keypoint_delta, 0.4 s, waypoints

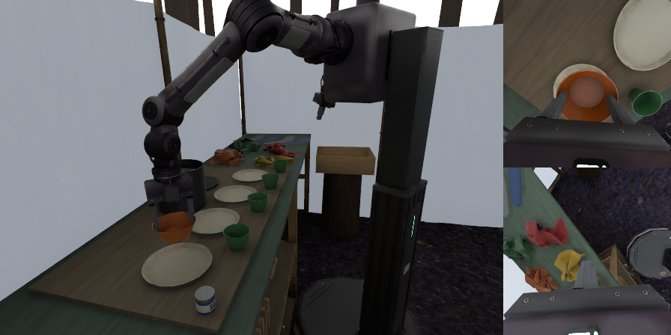R 354 201 1463, -20 95 23, 62 31 -72, 0. L -218 343 633, 0 100 0, 90 0 43, 76. Base. Camera 1266, -1 30 95, 100 4 0

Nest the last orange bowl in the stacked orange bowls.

R500500501 L482454588510500484489500516 B500500500
